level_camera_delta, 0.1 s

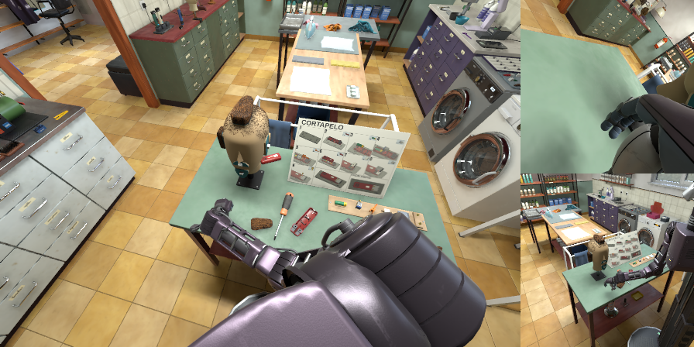R -145 720 342, 11 99 9, -10 -8 99, 50, tips 13 8 104, 20 71 105, 6 70 105, -8 33 56, -18 33 50. Base. Head -35 53. Camera 1651, 0 80 60, 100 0 0

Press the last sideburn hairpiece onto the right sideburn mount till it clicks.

R499500500500500500501t500500501i500500500m500500500r500500500l500500500 B472463512
